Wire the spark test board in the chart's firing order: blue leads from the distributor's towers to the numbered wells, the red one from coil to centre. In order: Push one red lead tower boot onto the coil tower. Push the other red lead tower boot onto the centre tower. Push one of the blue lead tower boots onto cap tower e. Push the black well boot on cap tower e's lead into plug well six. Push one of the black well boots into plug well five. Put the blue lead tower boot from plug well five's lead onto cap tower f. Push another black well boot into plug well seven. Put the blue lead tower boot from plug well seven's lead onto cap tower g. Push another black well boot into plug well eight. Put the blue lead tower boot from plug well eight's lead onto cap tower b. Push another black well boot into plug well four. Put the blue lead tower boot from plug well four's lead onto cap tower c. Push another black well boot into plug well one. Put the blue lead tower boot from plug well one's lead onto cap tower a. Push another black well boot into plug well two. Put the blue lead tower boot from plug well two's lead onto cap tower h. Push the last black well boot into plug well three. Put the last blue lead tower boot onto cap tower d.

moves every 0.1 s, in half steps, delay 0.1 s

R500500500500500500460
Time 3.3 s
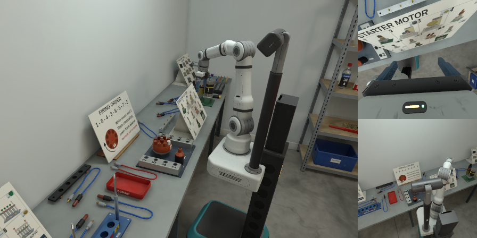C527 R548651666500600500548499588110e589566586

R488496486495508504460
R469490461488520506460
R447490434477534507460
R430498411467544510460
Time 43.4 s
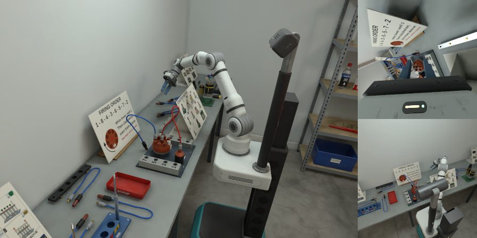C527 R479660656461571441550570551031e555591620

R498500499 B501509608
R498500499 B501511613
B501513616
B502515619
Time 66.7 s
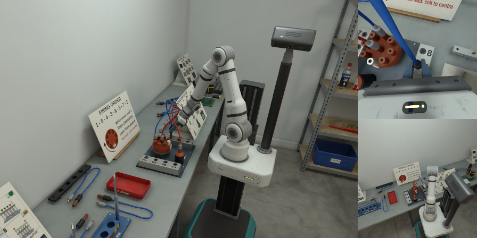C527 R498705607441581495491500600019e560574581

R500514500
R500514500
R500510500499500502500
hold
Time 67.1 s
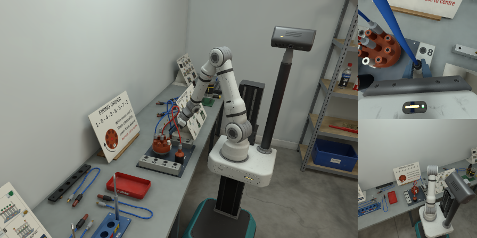C527 R498708607441581494491500600020e559575584

hold
hold
R499508502
R499518502
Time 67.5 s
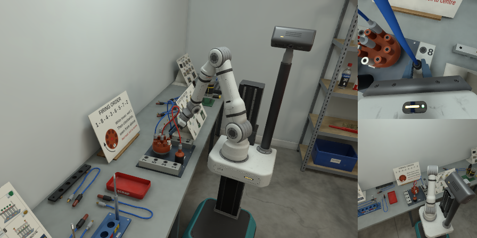C527 R498708607441580494491501600020e558576584

R499524502
R499522502
R499524502
R496528502
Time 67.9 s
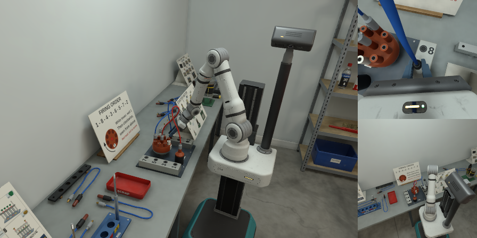C527 R498712607440580494491501600020e556578587

R496534502
R493534502
R493524502
R493520502
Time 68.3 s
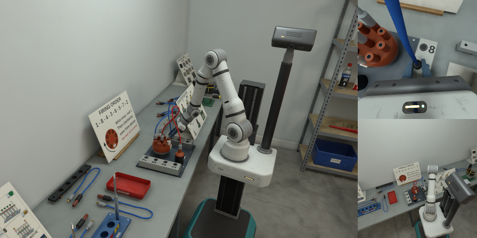C527 R498715607440580494491501600020e553580589

R496510502
R499498502
R499496502
hold
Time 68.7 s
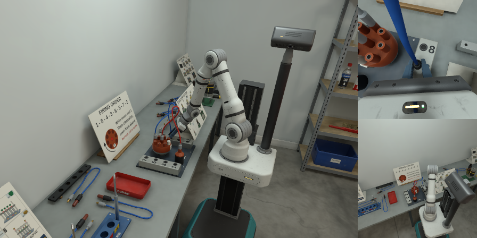C527 R498715607441580494491501600020e554579588

hold
R499498502502500501510
R499498502502500501509
R502496501
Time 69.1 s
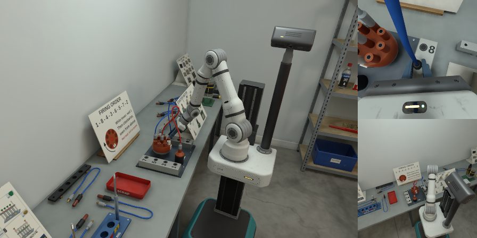C527 R498714607441580494491500600030e554579588

R506492502
R514482501
R522470501
R532458501
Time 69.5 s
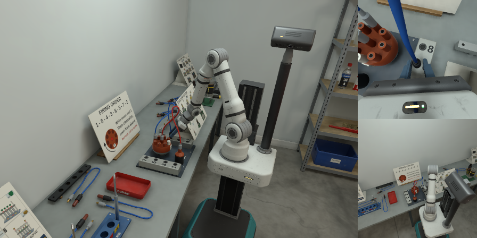C527 R500711608441580495491500600029e558577586

R538448504
R545440504
R549432505500500500505
R547418508499500504500
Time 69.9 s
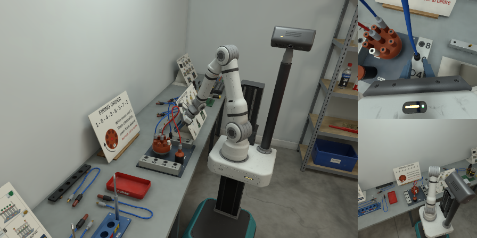C527 R509699608440580495491500600029e571570577

R543402513500502510500
R531380519503502522500
R515362524506504532500
R486358535513506533500
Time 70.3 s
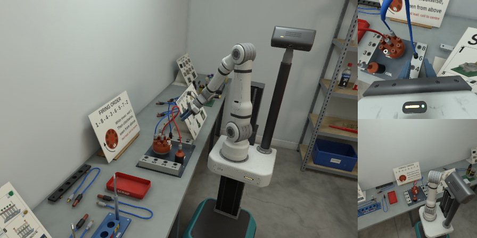C527 R516676612430571497493497600034e587565559

R456366544522508527500
R420388549528512519500
R392414549530518510500
R372438539526524505500
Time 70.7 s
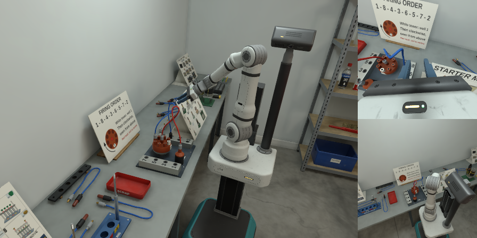C527 R502652621422560515503479598034e592564550

R362454523520530500500
R360468502514534498500
R361478482507538498500
R369494458498542496500
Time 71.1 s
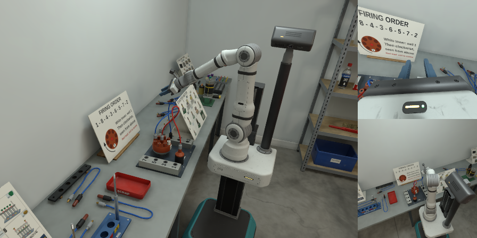C527 R475645623428558539524469592034e584564556

R380508436486546495500
R397528417476548492500
R416544403470548490500
R431562392461546488500
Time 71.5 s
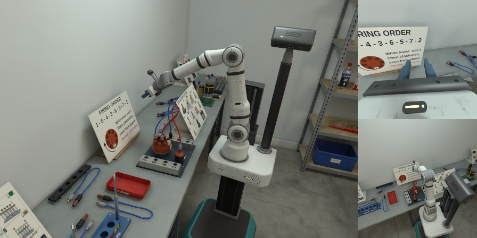C527 R453649608447567551552479582034e565568557

R442572385454546488500
R451576382450544487500
R455578378447542487500
R456576376444540488500
